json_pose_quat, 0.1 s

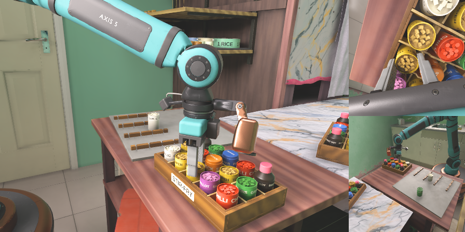R 613 -464 67, 0 0 -100, 75 66 0, 39. Camera 332 -891 347, 44 84 -31, 89 -46 2
{"arm": {"position": [0.613, -0.464, 0.067], "rotation": [0.000, 0.412, 0.911, -0.001], "gripper": 0.039}}

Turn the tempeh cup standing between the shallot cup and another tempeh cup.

{"arm": {"position": [0.613, -0.464, 0.065], "gripper": 0.054}}
